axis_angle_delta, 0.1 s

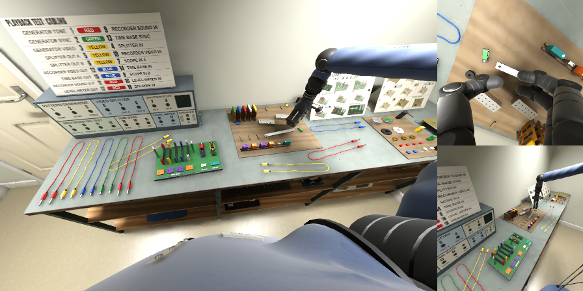R 729 -557 90, -1 1 -100, -50 87 1, 24, tips 0 -24 158, 15 22 160, -15 23 160. Base. Head -7 52. Camera 130 -18 711, 61 -7 -79, -12 -99 -1

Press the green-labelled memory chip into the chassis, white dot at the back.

position: 0.5 -4.7 -0.7; rotation: -0.07 -0.03 -1.00 7.4; gripper: 2.4; thumb: 0.0 0.0 0.0; index: 0.0 0.0 0.0; middle: 0.0 0.0 0.0
base: 0.0 0.0 0.0
